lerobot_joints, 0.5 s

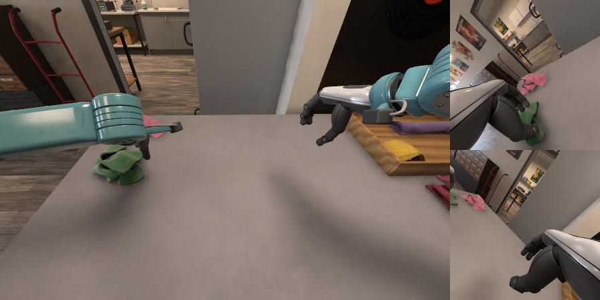R joints 93 63 -60 128 66 -74 52, 513 -203 1043, 18 14 -97, 95 25 21, 48, tips 15 15 124, 21 78 126, 4 78 125. L joints 101 44 -88 121 45 -105 102, 543 225 956, 15 9 -98, -83 -53 -18, 38, tips 15 -20 124, 21 -73 125, 4 -73 125. Torso joints 224. Base. Head 0 43. Camera 186 0 1283, 73 0 -68, 0 -100 0
{"right_j1.pos": 93.0, "right_j2.pos": 63.0, "right_j3.pos": -60.5, "right_j4.pos": 128.1, "right_j5.pos": 66.4, "right_j6.pos": -73.7, "right_j7.pos": 51.6, "right_grip.pos": 50, "right_thumb_x.pos": 14.8, "right_thumb_y.pos": 15.3, "right_thumb_z.pos": 124.3, "right_index_x.pos": 21.0, "right_index_y.pos": 78.1, "right_index_z.pos": 125.5, "right_middle_x.pos": 4.1, "right_middle_y.pos": 77.9, "right_middle_z.pos": 125.3, "left_j1.pos": 101.3, "left_j2.pos": 43.8, "left_j3.pos": -88.0, "left_j4.pos": 120.9, "left_j5.pos": 44.9, "left_j6.pos": -105.3, "left_j7.pos": 102.5, "left_grip.pos": 40, "left_thumb_x.pos": 15.1, "left_thumb_y.pos": -20.0, "left_thumb_z.pos": 124.1, "left_index_x.pos": 21.1, "left_index_y.pos": -73.1, "left_index_z.pos": 125.3, "left_middle_x.pos": 4.2, "left_middle_y.pos": -72.8, "left_middle_z.pos": 125.2, "t1.pos": 224.2, "forward.pos": 0.0, "left.pos": 0.0, "turn_left.pos": 0.0, "pan.pos": 0.0, "tilt.pos": 42.9}

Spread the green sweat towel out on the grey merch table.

{"right_j1.pos": 93.2, "right_j2.pos": 62.9, "right_j3.pos": -60.4, "right_j4.pos": 128.1, "right_j5.pos": 66.5, "right_j6.pos": -73.8, "right_j7.pos": 51.5, "right_grip.pos": 50, "right_thumb_x.pos": 14.9, "right_thumb_y.pos": 15.4, "right_thumb_z.pos": 124.3, "right_index_x.pos": 21.0, "right_index_y.pos": 77.9, "right_index_z.pos": 125.5, "right_middle_x.pos": 4.1, "right_middle_y.pos": 77.2, "right_middle_z.pos": 125.3, "left_j1.pos": 103.4, "left_j2.pos": 36.6, "left_j3.pos": -95.9, "left_j4.pos": 112.2, "left_j5.pos": 50.8, "left_j6.pos": -112.8, "left_j7.pos": 121.3, "left_grip.pos": 39, "left_thumb_x.pos": 15.3, "left_thumb_y.pos": -19.9, "left_thumb_z.pos": 124.1, "left_index_x.pos": 21.1, "left_index_y.pos": -72.7, "left_index_z.pos": 125.3, "left_middle_x.pos": 4.1, "left_middle_y.pos": -72.9, "left_middle_z.pos": 125.2, "t1.pos": 223.4, "forward.pos": 0.0, "left.pos": -0.2, "turn_left.pos": 0.0, "pan.pos": 0.0, "tilt.pos": 42.9}
